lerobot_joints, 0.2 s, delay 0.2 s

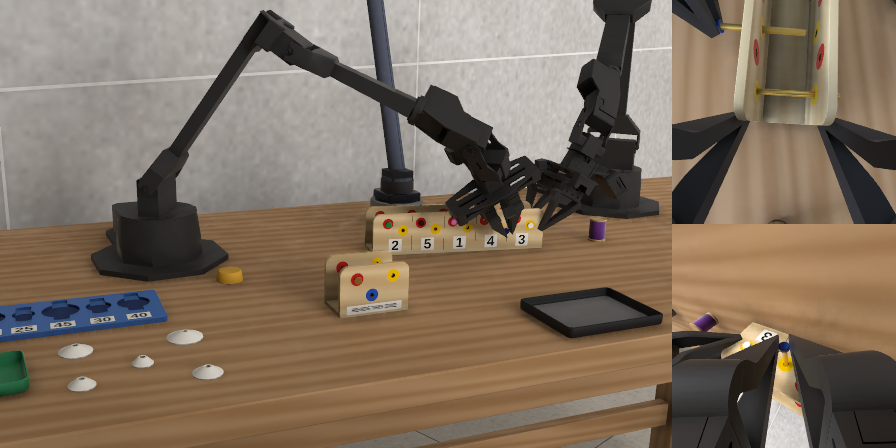R joints 58 36 79 41 53 -137, 267 57 48, -29 53 -80, -21 -85 -49, 9. L joints 50 2 132 43 35 93, 222 156 41, -10 -48 -87, -97 23 -1, 60. Camera 1323 -754 404, -87 41 -26, 43 91 1
{"right_j1.pos": 57.6, "right_j2.pos": 35.6, "right_j3.pos": 79.3, "right_j4.pos": 41.5, "right_j5.pos": 52.8, "right_j6.pos": -136.9, "right_grip.pos": 13, "left_j1.pos": 49.6, "left_j2.pos": 1.5, "left_j3.pos": 132.4, "left_j4.pos": 42.7, "left_j5.pos": 35.1, "left_j6.pos": 92.7, "left_grip.pos": 91}

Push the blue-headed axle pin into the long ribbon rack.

{"right_j1.pos": 58.2, "right_j2.pos": 35.3, "right_j3.pos": 80.0, "right_j4.pos": 41.5, "right_j5.pos": 52.2, "right_j6.pos": -136.7, "right_grip.pos": 0, "left_j1.pos": 49.6, "left_j2.pos": 1.5, "left_j3.pos": 132.4, "left_j4.pos": 42.7, "left_j5.pos": 35.1, "left_j6.pos": 92.7, "left_grip.pos": 75}
